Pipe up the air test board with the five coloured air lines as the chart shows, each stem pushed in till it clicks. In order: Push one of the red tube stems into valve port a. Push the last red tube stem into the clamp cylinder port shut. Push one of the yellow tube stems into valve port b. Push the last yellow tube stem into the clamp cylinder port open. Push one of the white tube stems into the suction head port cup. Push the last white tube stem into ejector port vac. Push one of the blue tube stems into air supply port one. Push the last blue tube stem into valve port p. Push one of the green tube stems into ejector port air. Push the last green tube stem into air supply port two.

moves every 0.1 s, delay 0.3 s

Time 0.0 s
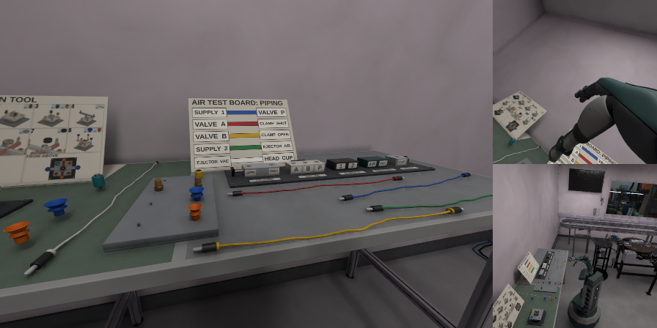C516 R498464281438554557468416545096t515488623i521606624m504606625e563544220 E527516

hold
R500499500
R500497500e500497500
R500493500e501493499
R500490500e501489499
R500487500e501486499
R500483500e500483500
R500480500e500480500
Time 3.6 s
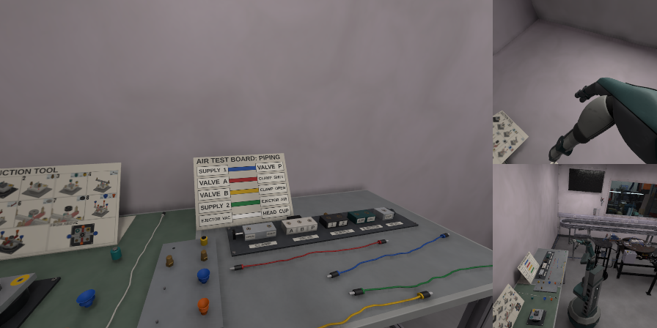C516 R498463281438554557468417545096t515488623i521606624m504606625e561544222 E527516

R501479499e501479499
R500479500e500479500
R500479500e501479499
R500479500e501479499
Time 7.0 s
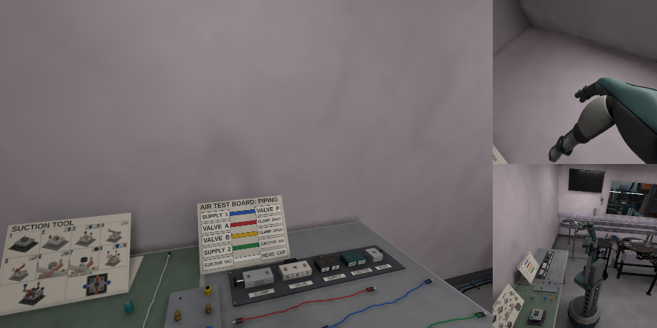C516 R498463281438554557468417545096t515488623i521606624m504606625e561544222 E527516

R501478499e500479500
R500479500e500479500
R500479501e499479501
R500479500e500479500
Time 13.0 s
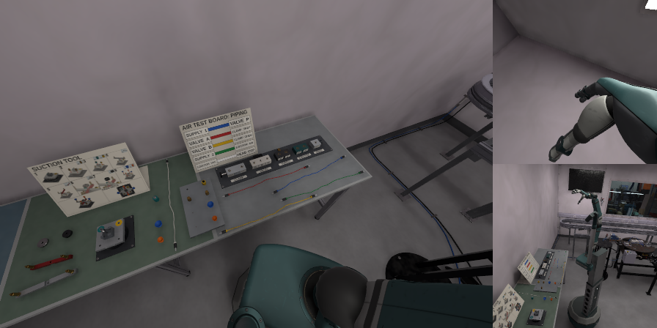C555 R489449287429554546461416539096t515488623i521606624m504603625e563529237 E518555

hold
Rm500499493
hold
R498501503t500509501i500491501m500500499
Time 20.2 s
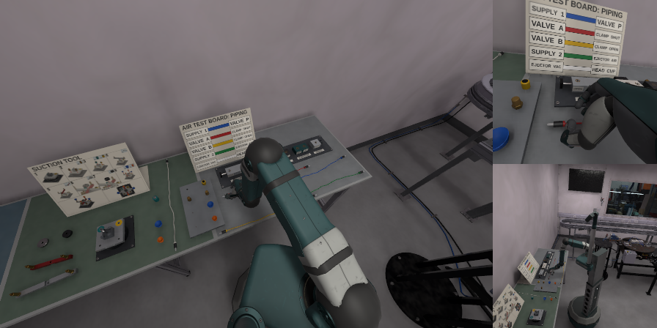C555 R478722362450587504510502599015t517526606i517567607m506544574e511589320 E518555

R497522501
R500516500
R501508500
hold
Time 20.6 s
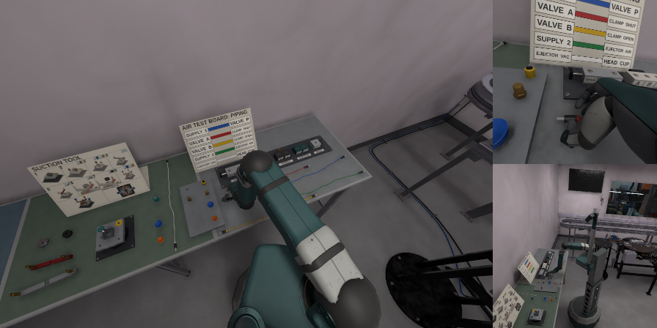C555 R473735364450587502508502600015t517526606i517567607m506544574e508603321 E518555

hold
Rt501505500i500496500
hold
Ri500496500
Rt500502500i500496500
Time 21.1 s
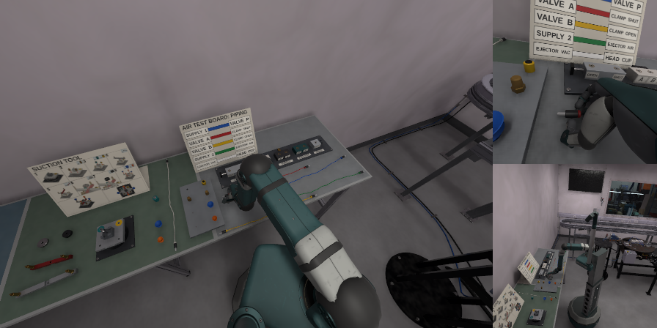C555 R473738364450587502508502600014t517526606i518567607m506544574e507607321 E518555

Ri501496500
Rt500502500i501496500
Rt500503500i500496500
Rt500503500i500496500
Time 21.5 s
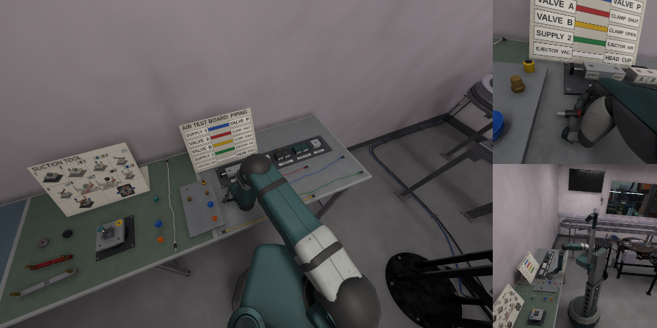C555 R473738364450587502508502600007t518531606i518563607m506544574e507607321 E518555

Rt500503499i500497499m500500499
R500501500t501511494i502490494m500500497
Rt502518489i503484489
Rt502515491i503487492m500500497
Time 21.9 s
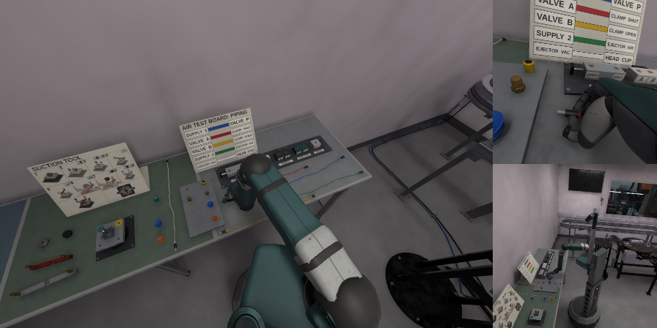C555 R473738364450587502508502600004t518533607i518559608m506544574e507607321 E518555

Rt501511494i502489495m500500497
Rt500508496i501492497m500500497
Rm500500497
Rm500500497
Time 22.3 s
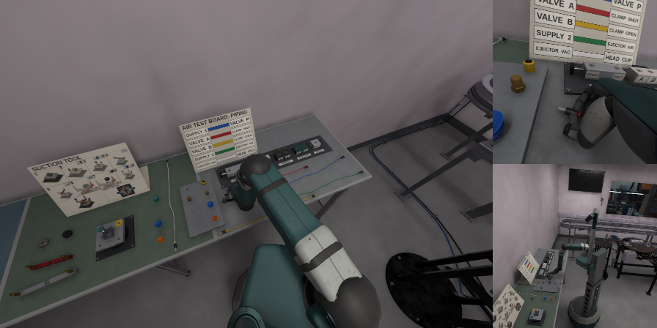C555 R473739364450587502508502600001t519535606i519557606m506544571e507607321 E518555

R500500500
R500498500m500500497
R500490501501499499500
R500480504503497498500
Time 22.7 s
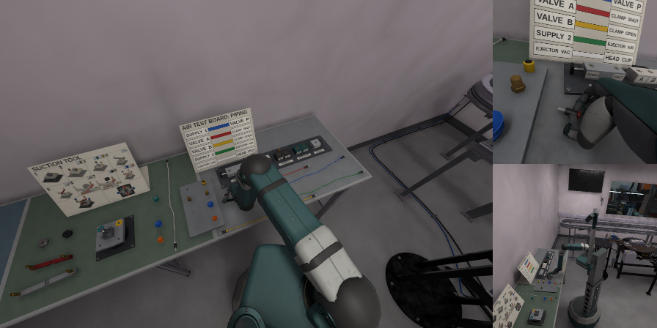C555 R473739364450587502508502600001t518534606i519557607m506544567e507607321 E518555

R501473509506495496500m500501498
R502471513508492493500
R502473515509490491500
R503476517510489490500
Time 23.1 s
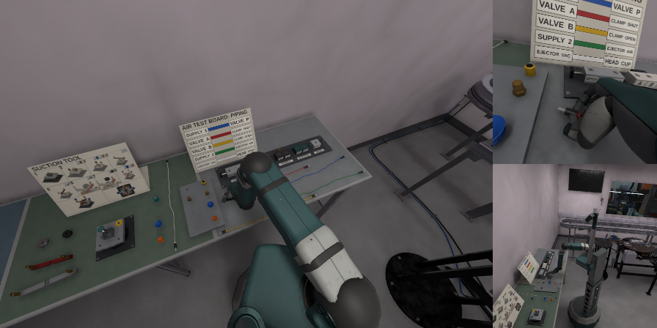C555 R473734365451587503506500600001t518534606i519557607m506544565e508604321 E518555

R504479517511489490500
R504480517512489489500
R505481516511490489500
R507483516511491489500
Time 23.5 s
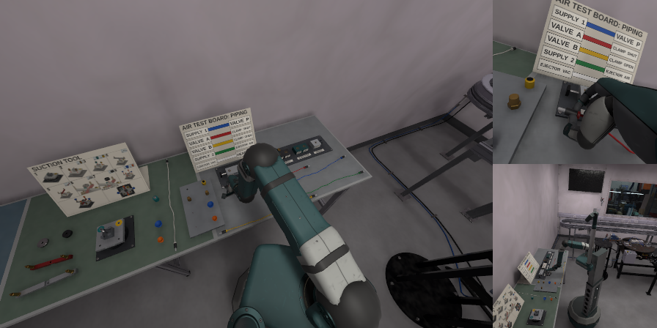C555 R474723371462592509492487599001t518534606i519557607m506545563e510594320 E518555

R510484516512491489500
R512486515512491488500t500510494i502491495
R514487514511492488500t500509495i502492496
R516488514511492487500i501492496
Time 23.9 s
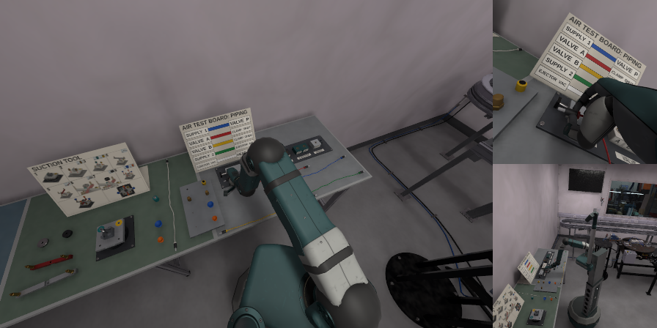C555 R477716379475595519474474593001t518534606i519557607m506545563e513589320 E518555

R518490514512493487500
R519492514512493487500t500510495i501491495
R520494514511494486500
R521495514511494486500t500509495
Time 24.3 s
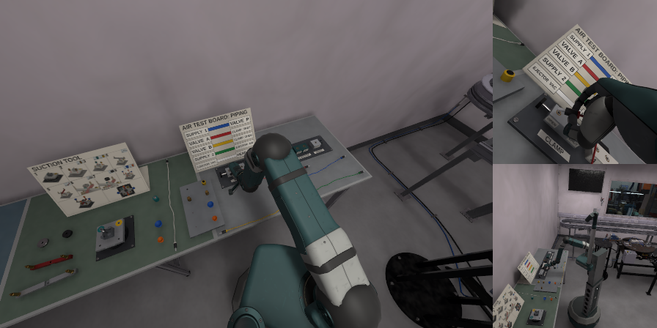C555 R483710385489594533457466584001t518535606i519557607m506545563e516586321 E518555

R521495515511495486500i501492496
R520496517511495486500i501491495
R519497518511495485500i501492496
R518498519510495485500t501511494i502490495
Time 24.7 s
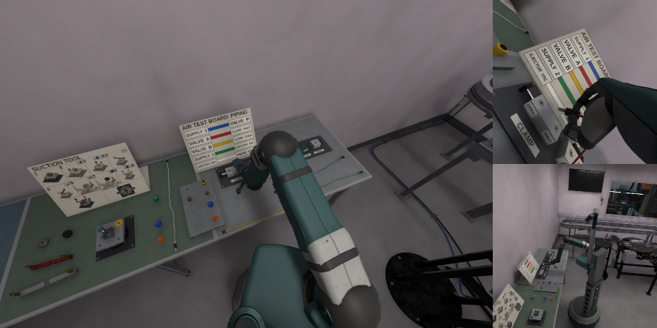C555 R492707392503588548442463573001t518535606i519557607m506545563e520586322 E518555

R518498519510496485500t500509495i501492496
R517498520510496485500
R517499520510496484500i502491495
R517500520510496484500i502492496
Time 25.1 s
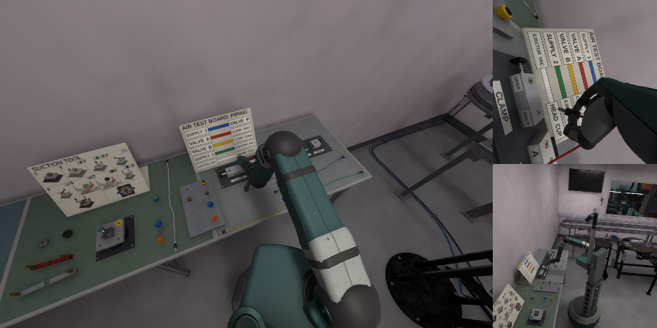C555 R500705400517577561429466562001t518535606i519557607m506545563e523588325 E518555

R517501519510497485500t501510495i502491495
R516502519509497485500
R513505516508498487500t500509495i501492496
R511508513506498490500
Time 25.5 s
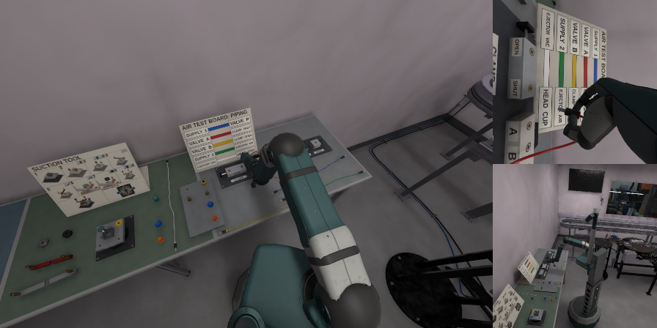C555 R508704408529562573419475553001t518535606i519557607m506545563e527593327 E518555

R506507507503499494500
R502502502
hold
hold
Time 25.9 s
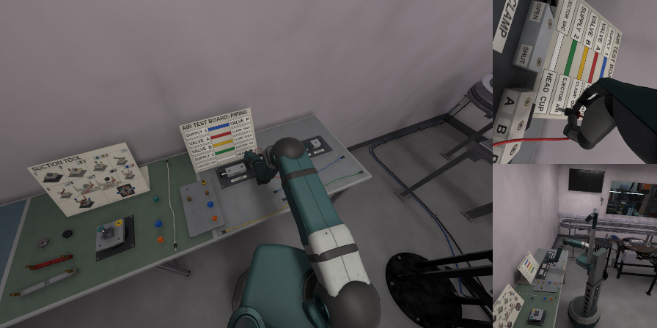C555 R514706416536548580413486548001t518535606i519557607m506545563e529599329 E518555

R500500500
hold
hold
hold
hold
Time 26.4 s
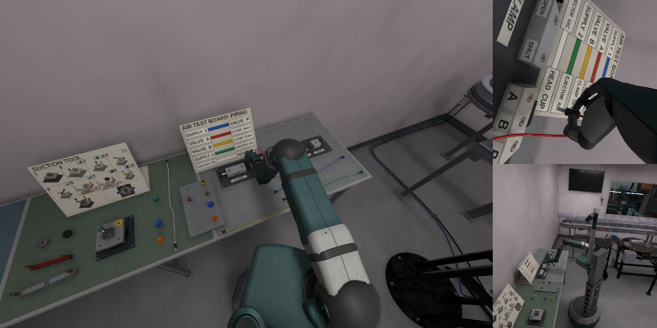C555 R514706416537546580413487547001t518535606i519557607m506545563e529600329 E518555

hold
hold
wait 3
R500501500
R499509501501500501500
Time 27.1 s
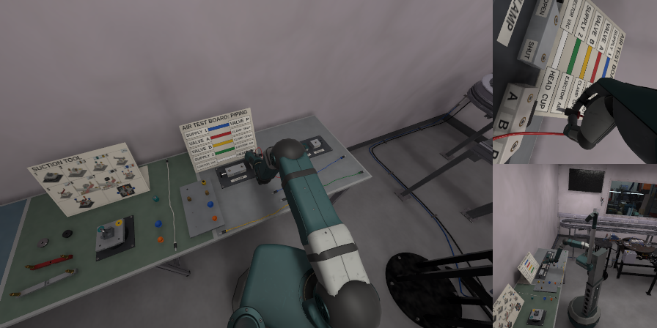C555 R514706416537546580413487547001t518535606i519557607m506545563e529600329 E518555

R498517502502500501500
R498522502
R498521501
R499518499501500500500
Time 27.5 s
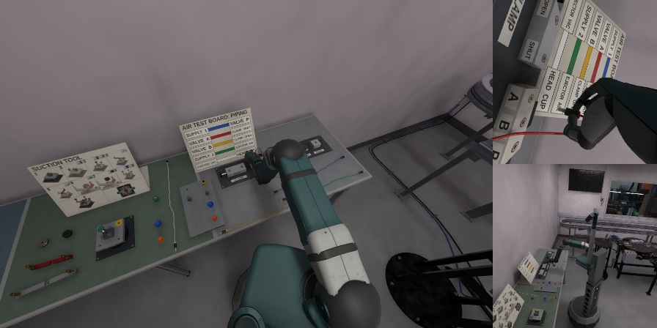C555 R514708416537546581413486547001t518535606i519557607m506545563e529602329 E518555

R500515499
R500513499
R500511500
R499509500
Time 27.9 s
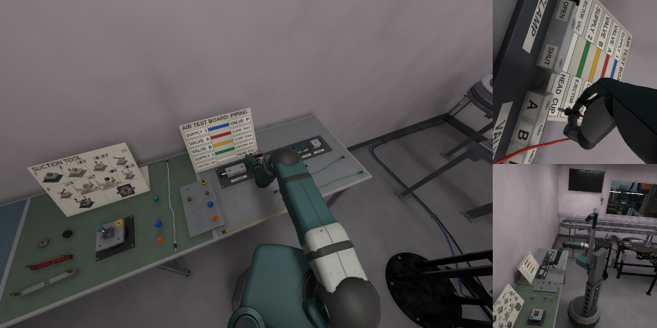C555 R513716417536545582413485547001t518535606i519557607m506545563e529611330 E518555

R499507500
hold
Rt502511494i501490494
Rt503513493i502488493
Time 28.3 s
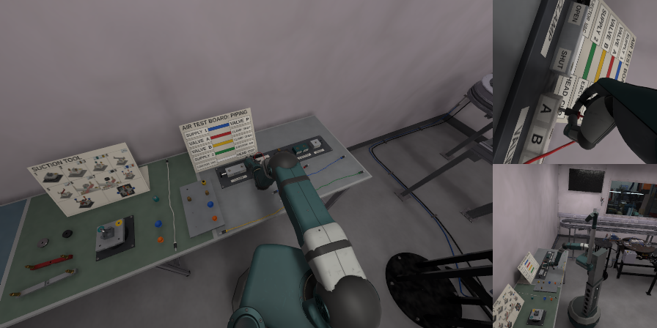C555 R513721417536545582413485547001t518535606i519557607m506545563e529616330 E518555

Rt503515491i503486492
R501502500t504518489i504484490
R501504499t504520487i504482488
R501507498
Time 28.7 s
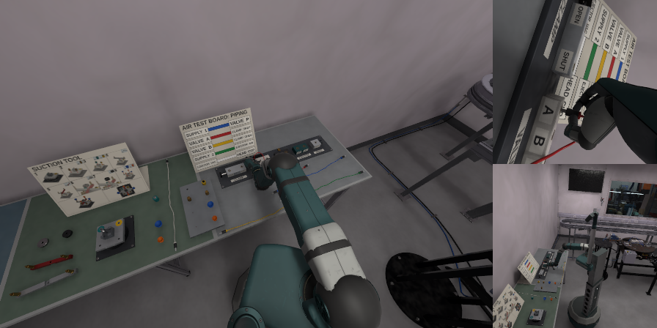C555 R513722417536545582413485547001t517535606i518557607m506545563e529617330 E518555

R501509498t503520488
R501510498
R501512498
R501513498
